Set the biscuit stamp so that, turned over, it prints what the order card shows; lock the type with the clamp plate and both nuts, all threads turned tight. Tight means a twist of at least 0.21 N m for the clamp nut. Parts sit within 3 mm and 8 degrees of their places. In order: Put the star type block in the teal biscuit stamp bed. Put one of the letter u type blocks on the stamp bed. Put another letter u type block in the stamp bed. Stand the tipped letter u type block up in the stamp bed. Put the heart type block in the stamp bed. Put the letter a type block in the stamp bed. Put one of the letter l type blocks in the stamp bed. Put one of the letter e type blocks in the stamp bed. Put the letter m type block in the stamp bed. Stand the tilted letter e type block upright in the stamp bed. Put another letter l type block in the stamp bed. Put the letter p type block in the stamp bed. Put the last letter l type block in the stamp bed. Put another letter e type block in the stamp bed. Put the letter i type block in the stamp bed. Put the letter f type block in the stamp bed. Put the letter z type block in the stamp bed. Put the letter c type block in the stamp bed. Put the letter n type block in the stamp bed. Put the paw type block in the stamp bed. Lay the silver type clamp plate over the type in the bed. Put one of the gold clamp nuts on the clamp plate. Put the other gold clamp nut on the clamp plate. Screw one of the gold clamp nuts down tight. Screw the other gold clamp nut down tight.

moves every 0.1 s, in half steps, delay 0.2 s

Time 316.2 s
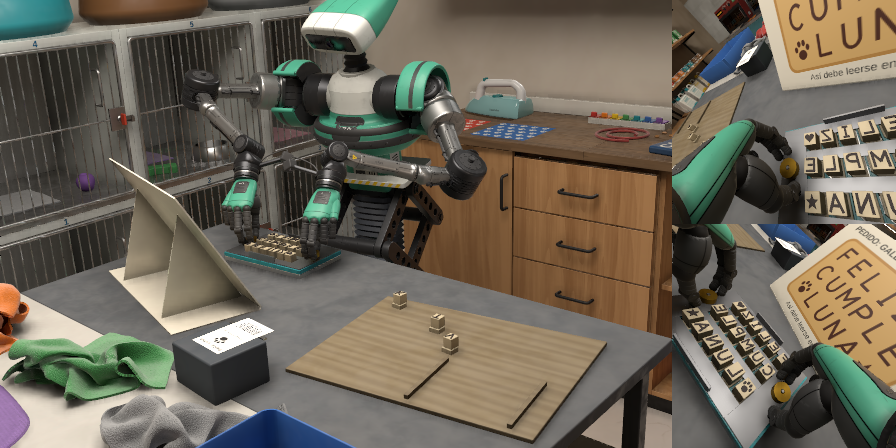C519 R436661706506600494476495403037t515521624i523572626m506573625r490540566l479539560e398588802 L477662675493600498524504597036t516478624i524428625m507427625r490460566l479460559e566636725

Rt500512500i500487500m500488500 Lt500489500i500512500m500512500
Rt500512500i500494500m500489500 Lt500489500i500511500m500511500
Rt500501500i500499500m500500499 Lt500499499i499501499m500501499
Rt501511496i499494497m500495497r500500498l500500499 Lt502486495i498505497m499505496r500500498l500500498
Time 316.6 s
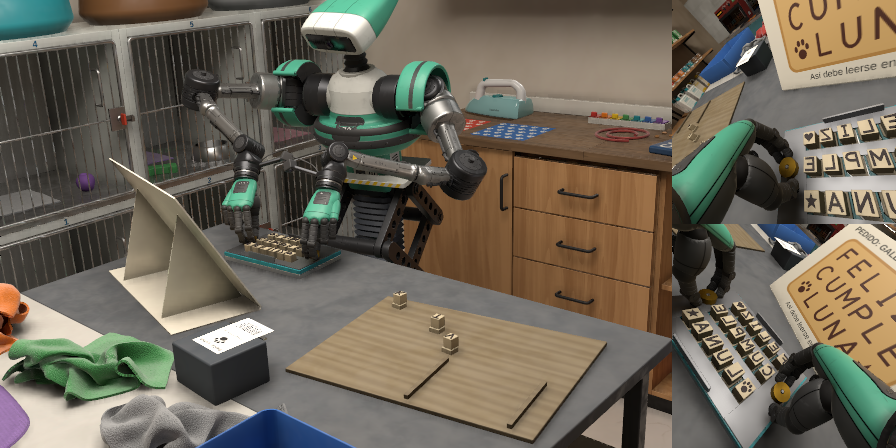C519 R436661706506600494476495403022t515528625i524564626m506565626r490540566l479540560e398587802 L477662675492600497524504597022t515472624i524435626m507435626r490460566l479460559e566636725

Rt503524491i498487495m499489494r500500497l500500497 Lt503474489i497511495m499511493r500500497
Rt503526489i498485494m499487494 Lt503478492i498511496m499510495l500500497
R500498502500504500500m499487494r500500497l501500497 Lt503480493r500500497
R500498500500520500500t503527489i497483494m500485494r500500497 Lt504477491i498513496m500511495r500500497l501499498
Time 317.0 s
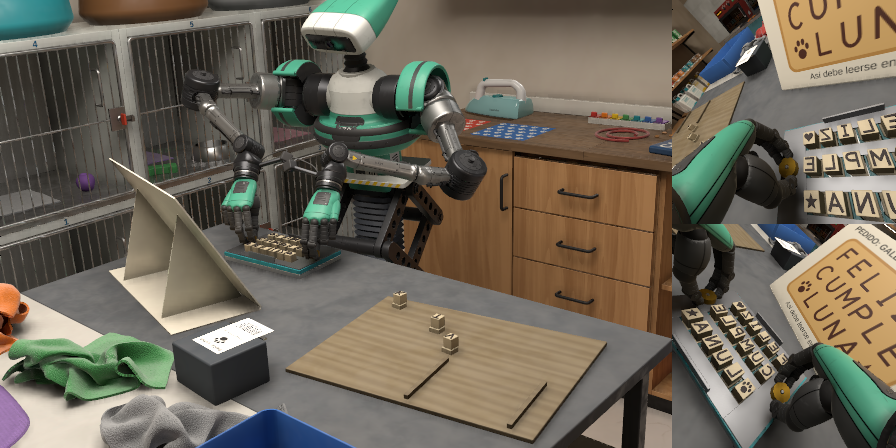C519 R436661706506600494476496403020t515530624i524564625m506565625r490540564l479540558e398588802 L477663676493600498524504597019t514469623i523435625m506436624r490460564l479460557e566636725

R502498500500540500500t503528489l501500498e519492477 Lt504474489i498515495m500513494r500500497l501499498
R502498500500550502500r500500497l500500498 Lt505472488r500500497l500499498
R502498501500550502500t505530488m499484493l500500498 Lr500500497l500500498
R499498502500546500500t504530487i498484494m499482492r500501497l500500498 Ll500500498
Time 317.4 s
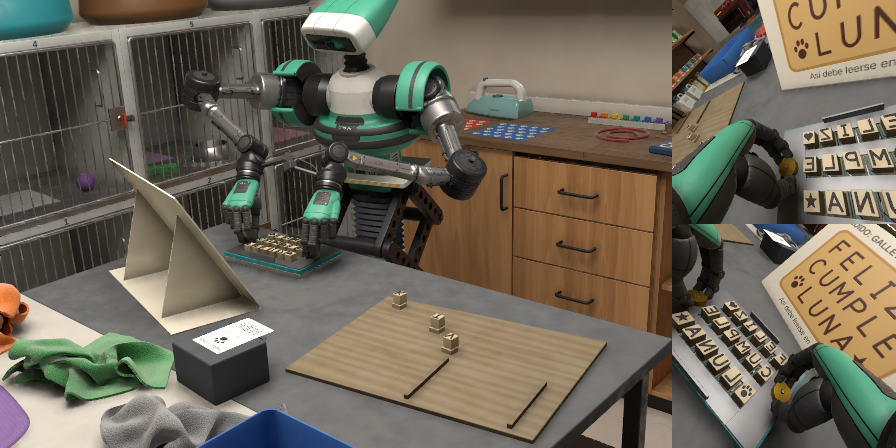C519 R437661705505600493459496409018t515531623i523562625m507565625r490540561l479540555e401587798 L477663676493600498524504597018t514469623i523435625m506436624r490460561l479459555e566636725

R499498502500544500500t504530487l500501498 Lr500499498l500499498
R497498503502538501500t505530487l500501498
R497498505502530501500m498480491r499501499
R497498505500522500500 Lr499499499l500500499
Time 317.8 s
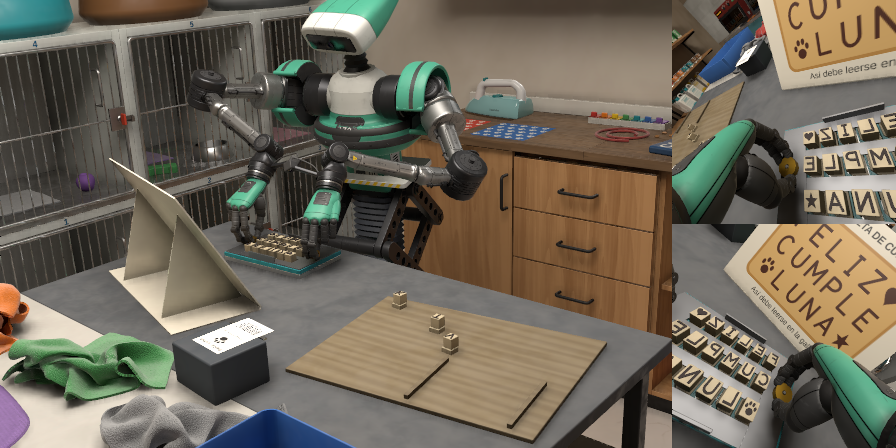C519 R437661705503600492433496426017t512532623i524560624m507566626r491540558l479540553e406587793 L477663676493600498524504597018t514469623i524435625m506436624r491459558l479459552e566636725

R495500505500514500500t509529487i497488495r500501499l500501499
hold
Rt511529488i497489496r500501499 Lr500499499
hold
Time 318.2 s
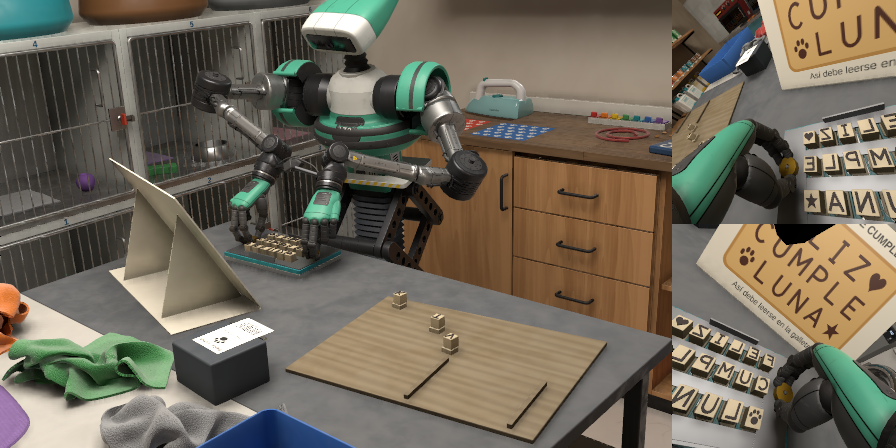C519 R437661705502600491424496435016t510532623i524559624m507567626r490541557l478541551e408587791 L477663676492600498524504597018t514469623i524435625m506436624r490458557l478458551e566636725

hold
R495500505500486500500t510528488r500501499 L500498500498520500500
R493500506500472500500 L500498500498540500500
R493500506502476500500 L500496500500550500500
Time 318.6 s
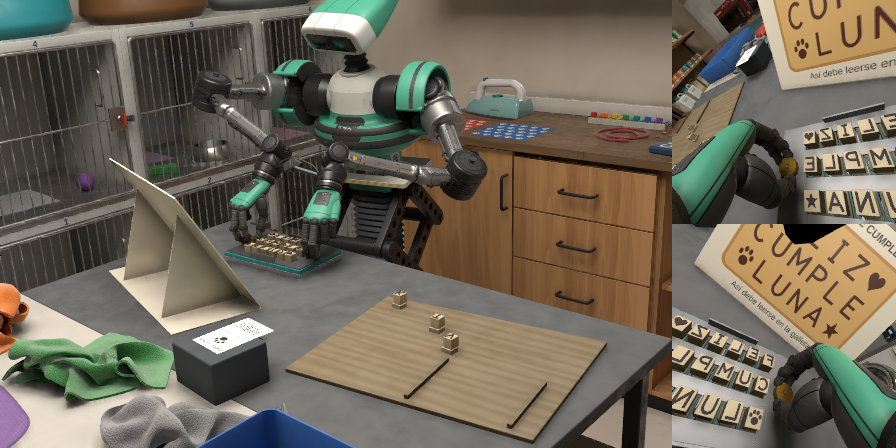C519 R437661705502600492425496434017t512532623i524560625m507567626r490542556l478542551e407587792 L477663676492600498525504597018t514469623i524435625m506436624r490458556l478458551e567636725

R495500505502490500500 L498496500500550500500t503476490i498515495m499510496r500499499
Rt507527489m499481491 L498496500500548500500t500481493i499513496m499507497
R497500505500500500500 L497496503498544500500t499477491i499515495m500507497
L497496503500536500500t498474489i498517494m500507497
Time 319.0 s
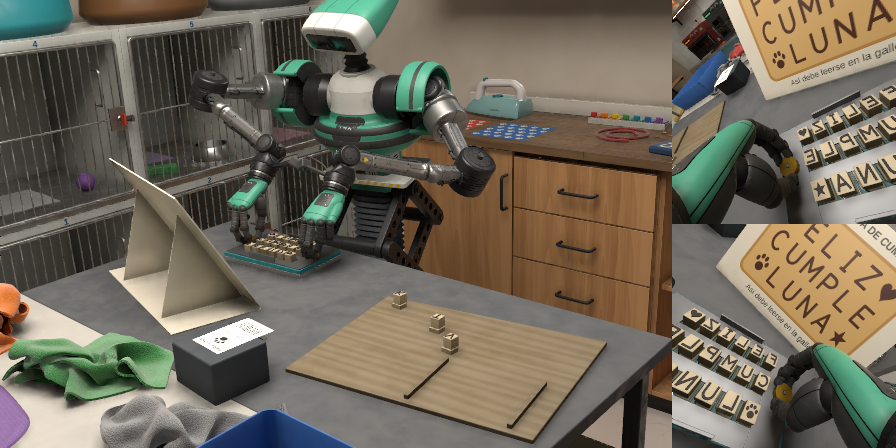C519 R437661705503600492434496425017t516532623i524560625m506566626r490543556l478542551e405587794 L477663675492600500555504583018t519469623i523434625m506439624r490457556l478458551e572634725

L497496503500530502500t497473488i497518494m500508496
L497496503500522502500i497517494
Rt504527489 L499496502498514500500t495473489m501508497
Lt495474489
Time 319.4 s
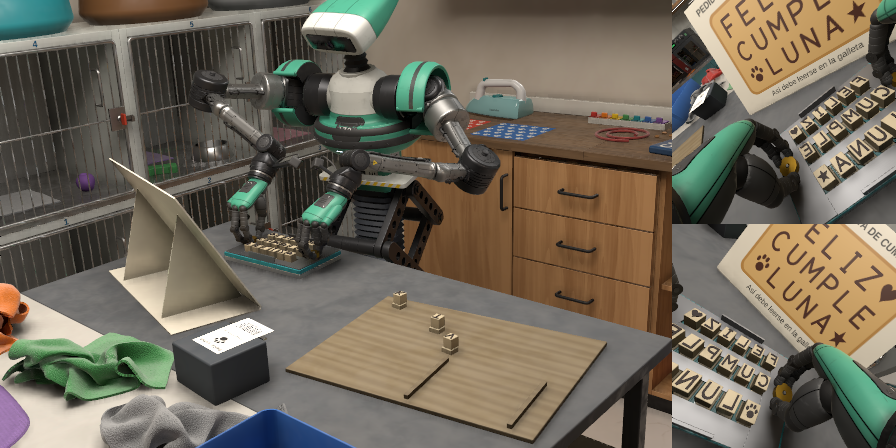C519 R437661705503600492435496425017t517532623i523560625m506566625r490543556l478542551e405587794 L477663675492600502573504568016t520468623i523434625m504439623r490457556l478458551e574633725

L497496503500504500500
Lt493474489
hold
hold
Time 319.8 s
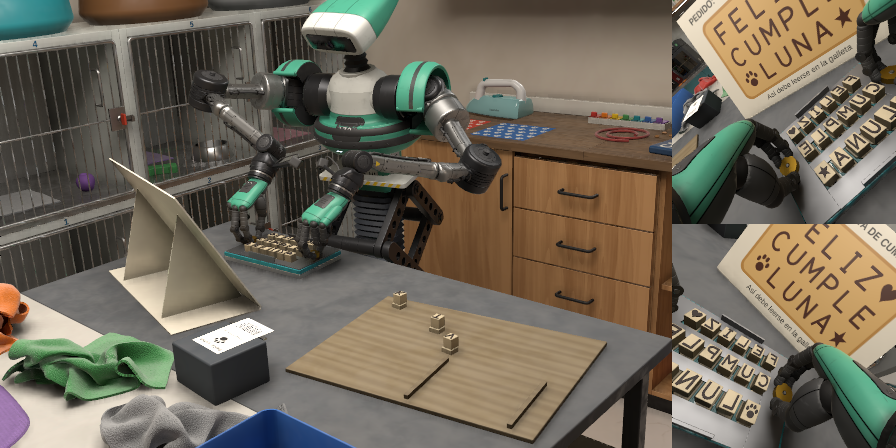C519 R437661705503600492435496425017t516532623i523560625m506566625r490543556l478542551e405587794 L477663675493600502576504565016t520468623i524434625m505440624r490457556l478458551e574633725

R495498505t502514496i499494498m500490496 L497496505t495486495i499509497m501504498
R495498505500500500500t501500500i500499500m500499500 L497494505500498500500t501500500i500501500m500501500
R495498505500490500500t500499500i500501500m500501500 L497494505500486500500t500501500i500499500m500499500
R495498505500476500500t500499500i500502500m500501500 L495496505500468500500t500501500i500499500m500498500
R495500505500456500500t500499500i499502500m500502500 L496498507500440500500t499501500i500498500m500498500
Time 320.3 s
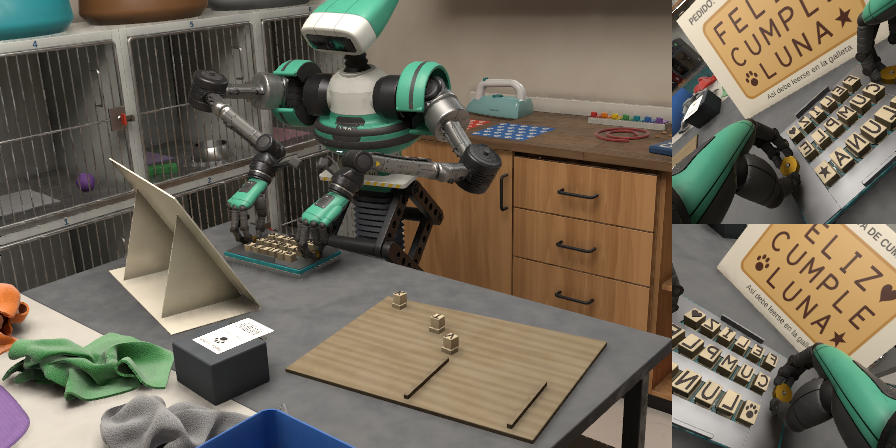C519 R437661705503600492436495423020t517530624i524562625m506567626r490543556l478542551e404587795 L477662675493600502574504567020t521470623i524433625m504439624r490457556l478458551e574633725

R497500503500440500500t500498500i499502500m500503500 L498500507500420500500t500502500i500497500m500498500
R497500503500442500500t499492500i499508500m500507500r500500503l500499503 L497500505500424500500t498507500i500494500m501492500r500502504l500501503e462512497
R498498500500456498500i500509499m500504499r500499503 L499502502500442500500t496507500i499496500m501491500
R500498500500476498500t499494500i500509499r500498507l501498506 L500500500500468500500i499499500m502491500r500502507l501502506
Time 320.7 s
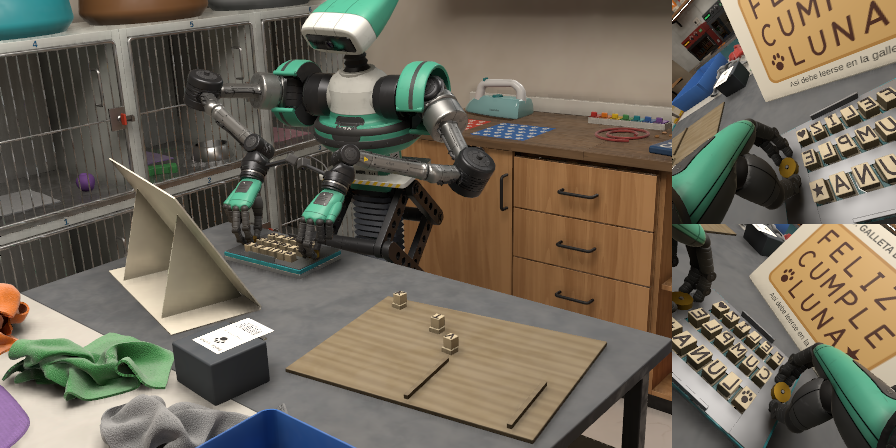C519 R436661706505600494465496406027t516527624i523567626m506571626r490543556l478541551e400587801 L476662676492600499537504593027t520473623i524429625m504433624r490457556l478459551e569636725

R500500500i501503500r500499504 Lt497502501m501497501
Rt499500500i500499500l500500503 Lt498501501m501501501r500500504l500500503
Rr500500502l500500502 Lr500500502l500500502
Ri500499500l500500502 Lr500500502l500500502
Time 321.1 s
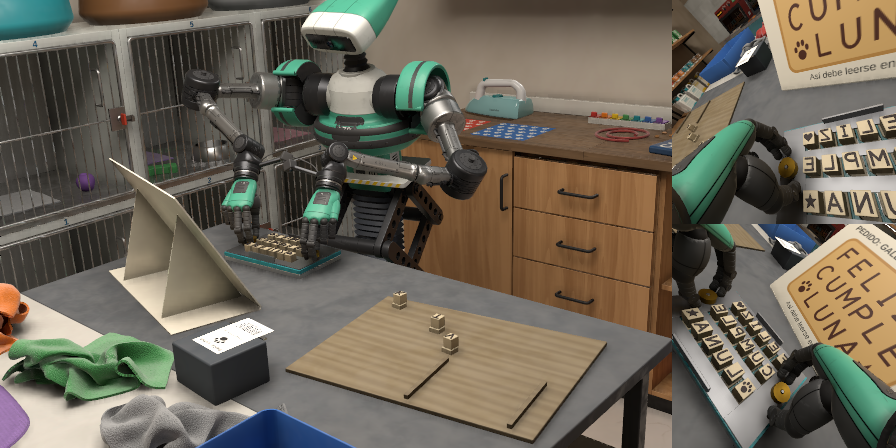C519 R436661706506600494476496403037t515521624i524574625m506573625r490541562l479540557e398587802 L477662676492600498524504597036t516478624i523428625m506426625r490459563l479461557e566636725

Rr500500502 Lr500500502
R500500502r500500502 L502498500
Rt500504500i500496500m500495500r500499502 Lt500494500i500505500m500506500
Rt500510500i500490500m500490500 Lt500489500i500510500m500512500
Rt500511500i500489500m500489500 Lt500488500i500511500m500512500
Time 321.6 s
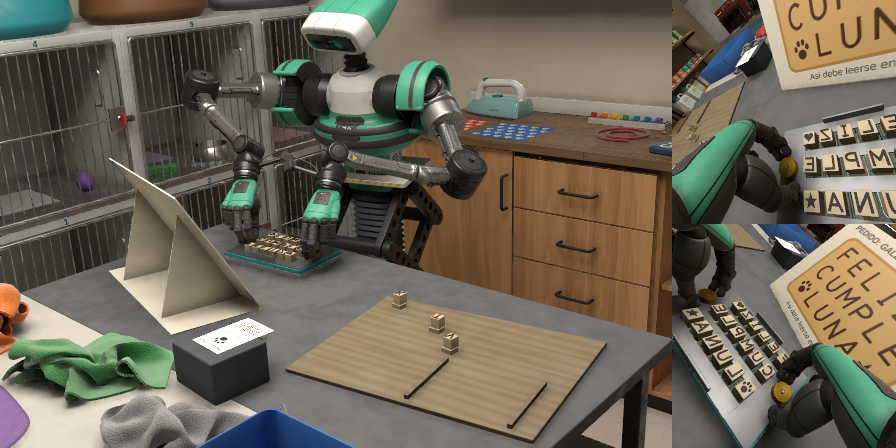C519 R436661706506600494475496403035t515522624i524572625m506572625r490541565l478540559e398587802 L477662676492600497524504597034t515478624i523429625m506429626r490459566l478461559e566636725

Rt500510500i500490500m500493500 L500500500500498498500t500496499i500501500m500502499
Rt501505498i499499499m500498498 Lt501487496i499505498m500505497r500500498l501500499
Rt502518493i498494496m499492495r500500497l500500498 L500502502500500500500t503475490i498510496m499510494r500500497l501500497
Rt504530487i497487494m499486493 L500500502t504469487i498515495m499514493
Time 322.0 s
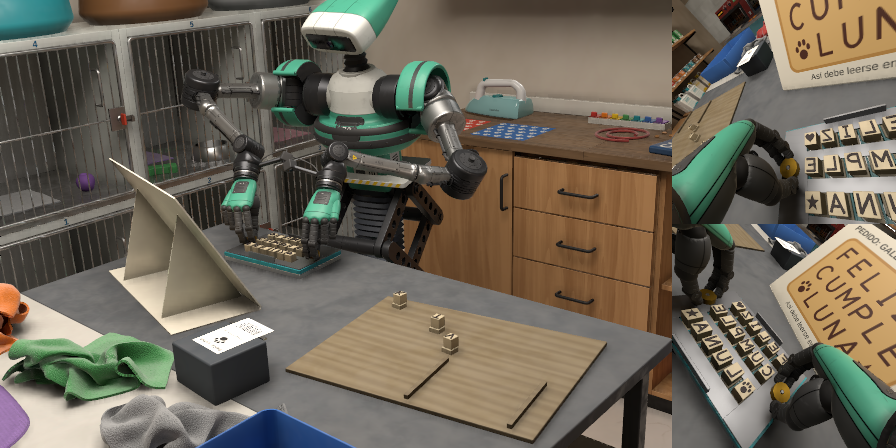C519 R436661706506600494475496403021t515529625i524564626m507565626r490540566l478540559e398587802 L477662675493600497523504597022t515472625i524434626m506436626r490459566l478461559e566636725

Ri498485495r500500497l501501497 Lt505470487i498515495m499514493r500500497
R502496500500512500500t504529488i498483495m500483494r500500497 L500498500t505469487i498518494m499517493r500500497l500500498
R502498500500532500500l501501498 Ll501499498
R502498500500546502500m499483493r500500497l500500498 Lt505469486r500500497l501499498
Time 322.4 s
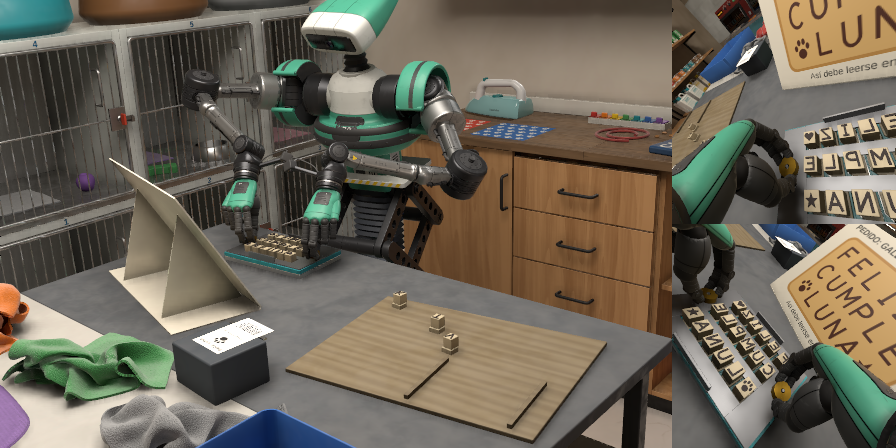C519 R436662706506600494473496404019t514531623i524565625m506565625r490540562l479540556e398588802 L477663676493600497524504597018t514468624i524435625m506436625r490459561l479461556e566636725

R502498501500550502500t507530487r500500497l500500498 Lm500515493l500499498
R502498500500548502500 Lr500499497l500500498
R500498500500546500500t509530487i498486495r500501498l500501498
R497500503500540500500 Lt506469486l500499498
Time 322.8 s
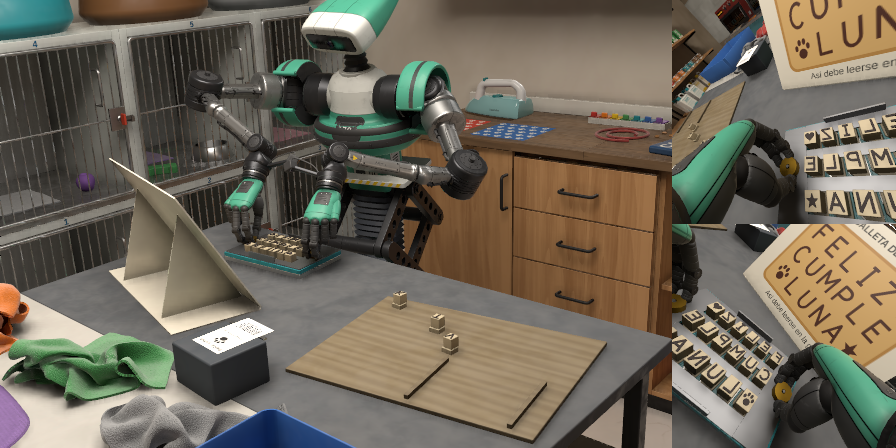C519 R437661705504600493444496417017t515532623i524562624m506566625r491540559l479541554e403588796 L477663675493600497524504597017t514468624i525435625m505438625r490459559l479460553e566636725

R497500503500534500500t505528488i498489496m500481491r499501498l500501498e523492478 Lr499499498
R497500503500526502500
R497500505500520502500
Rm498479491r500502499l500500499
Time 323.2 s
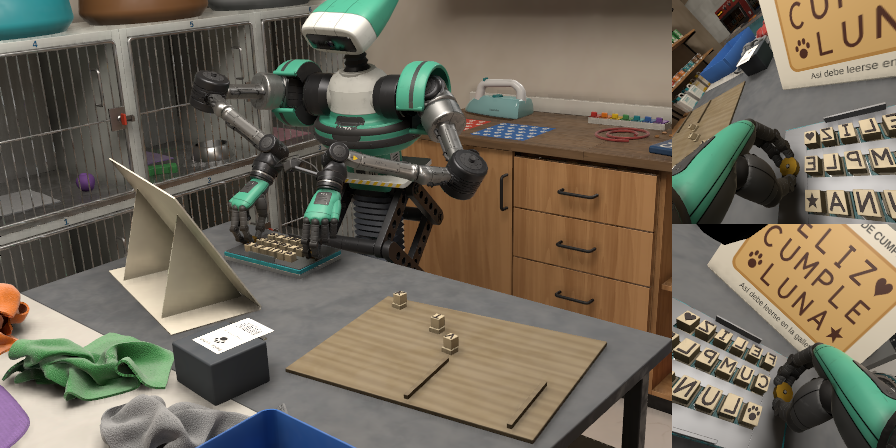C519 R437661705502600492427495432017t513533623i524560624m507567626r490541557l478542552e407587792 L477663675493600497524504597017t514468624i525435625m505438625r490458556l478459551e566636725

R495498503502506500500
hold
Rt509528488m497478490
Lt507470487i496518493m501514494r500499500
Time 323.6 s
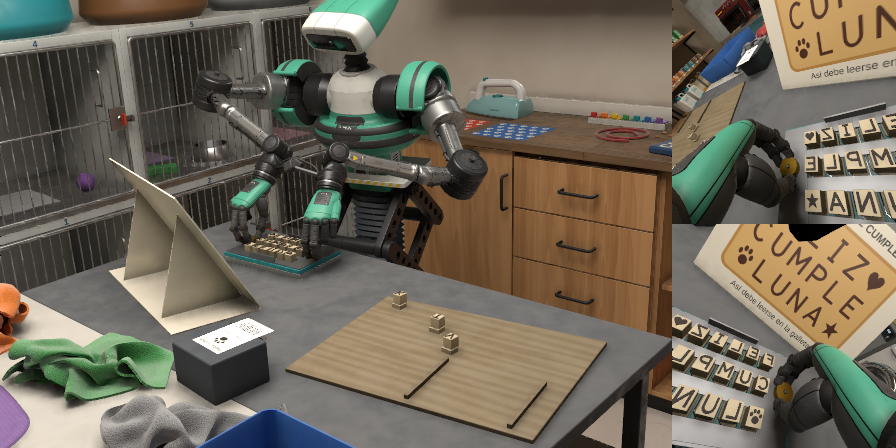C519 R438661705501600492424496435017t512533623i524560624m508568626r490543556l478542551e408587791 L477663675493600497524504597017t514468624i525435625m505438625r490458556l478459551e566636725

Rt508522492i498492497m498483493 Lt505477491i497514495m501510495
Rt503508498i499498499m501494498 Lt502492498i499505499m500504499
R493494506t500499500i500501500m502500500 L499494502t499500500i501500500m499500500r500501500
R493480506t500499500i500502500m501501500 L499480502t500501500i501499500m499499500
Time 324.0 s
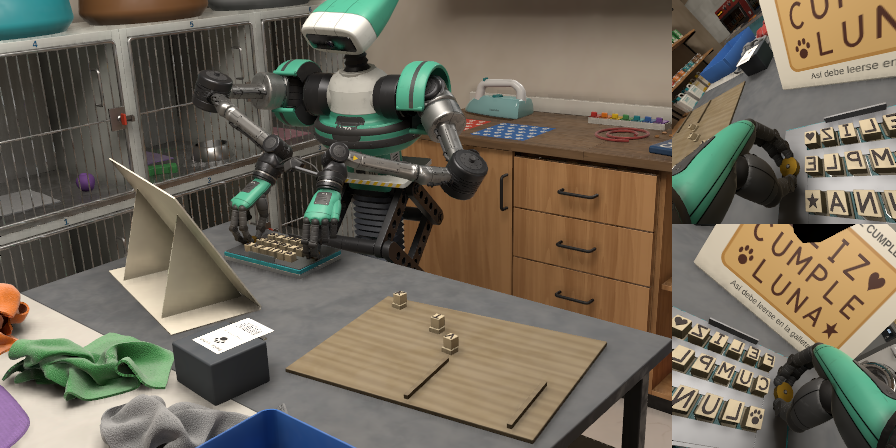C519 R437661705501600492424496435017t512532623i524561624m506568626r490543556l478542551e408587791 L477663675493600497524504597018t514469624i524435625m506437625r490457556l478459551e566636725

R493460506i500499500m501500500 L500458502t500499500m499500500
R491430513i500499500m501501500 L511428501t500499500m500500499
R483410521t500495500i500504500m500504499r500499502l500499502 L526406497t501504500i499496500m500496500r500501502l500501501
R468400537t501489501i500511501m499508500r500499504l500499503 L549398491t501511500i499490500m501489500r500501504l500501503
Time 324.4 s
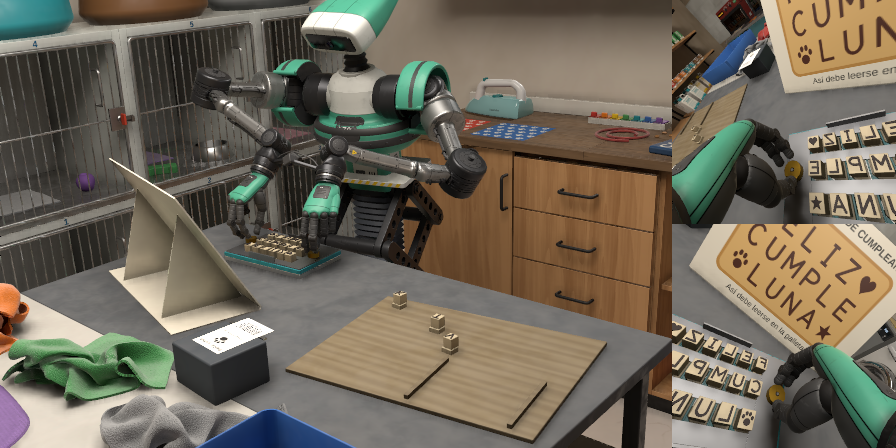C519 R436654706501600492423496436020t512531623i524562625m508569626r490543556l478542551e407583793 L477655676492600497524504597019t514470624i525434625m505437625r490458556l478459551e565634724

R453402551t502490501i499511501m499505500r500497505l501497504 L569402486i499492500l501503504
R446408561t502493501m499502500r500499506l501499505 L580408483r500501506l501501505
R446416561 L581418485e551462499
R455442551r500500504l500500503 L565444489r500500504l500500503e544468501
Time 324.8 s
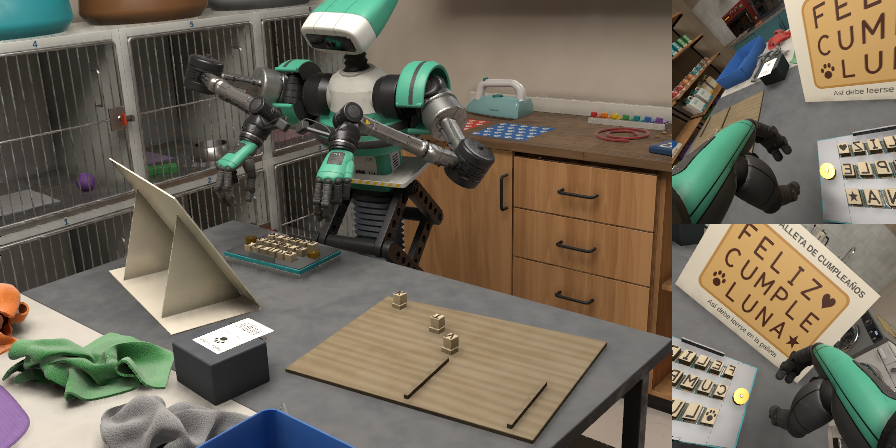C519 R428635716501600492423496436039t514521624i524573626m507575626r490540561l479539555e400575806 L490635673492600497523505597039t514480624i524426625m506426625r490460561l479461555e572627722

R468470535i500501500 L545472490r500500502
R484490517t501500500r500500502l500500502 L523490494r500500502l500500502
hold
hold
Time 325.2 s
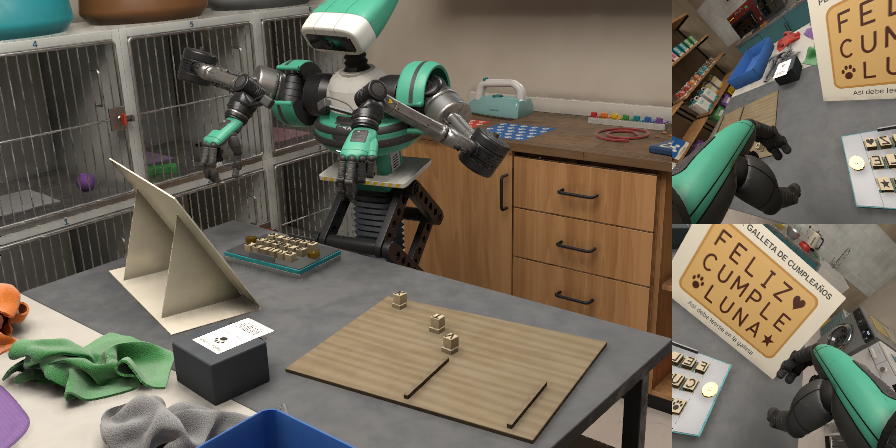C519 R421627723501600492423496436041t514519624i524574626m506575625r490540565l478539558e395573816 L500627671492600497523504597040t514481624i524426625m506426625r490460565l478461558e579622722

hold
hold
hold
hold
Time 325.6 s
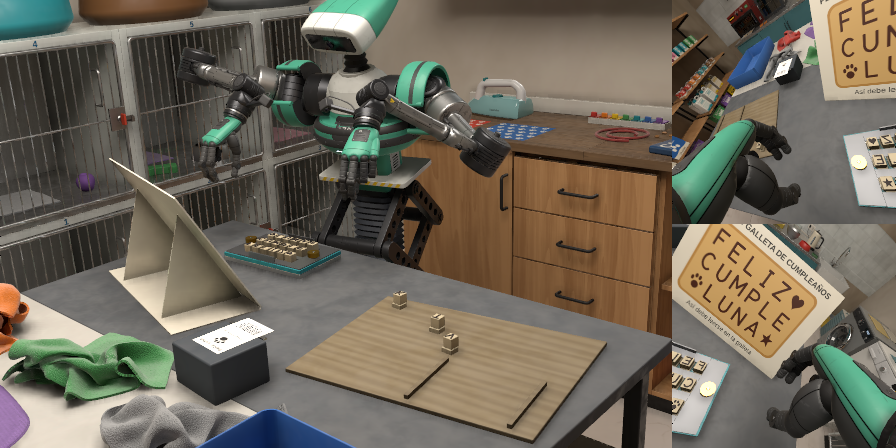C519 R421627723501600492423496436041t515519624i524574626m506575625r490541566l478540559e395573816 L500627671493600497523504597040t514481624i524426625m506426625r490460566l478461559e579622722

hold
hold
hold
hold
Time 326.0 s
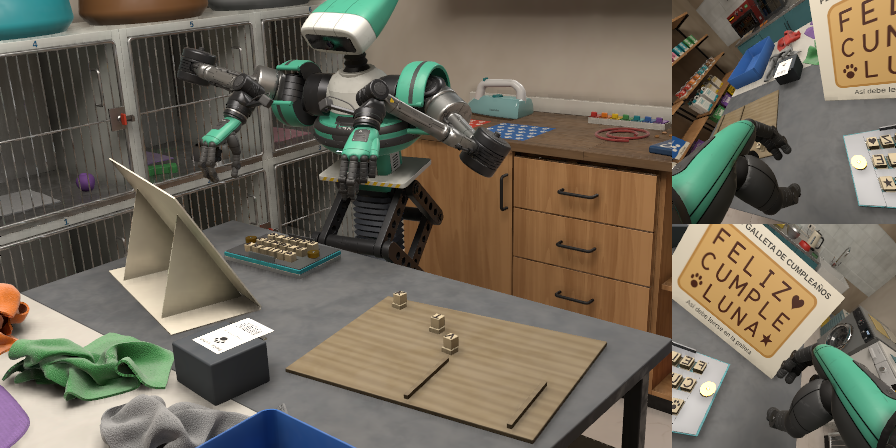C519 R421627723501600492423496436041t515519624i524574626m506575625r490541566l478540559e395573816 L500627671493600497523504597040t514481624i524426625m506426625r490460566l478461559e579622722

done
